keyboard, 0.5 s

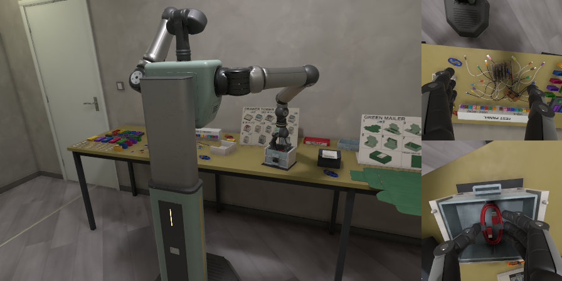R 395 571 1443, 0 100 0, -79 0 62, 40, tips 0 -29 145, 23 26 146, 0 29 147, -23 27 146. L -298 322 1599, 0 100 1, -93 -1 36, 126, tips 0 76 145, 23 -74 147, 0 -74 147, -23 -74 147. Base. Camera 659, -1 32 95, 100 4 0

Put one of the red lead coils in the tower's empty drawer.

R> f3 z4 thumb 0 -19 4 index 0 11 2 middle 0 13 2 ring 0 11 2
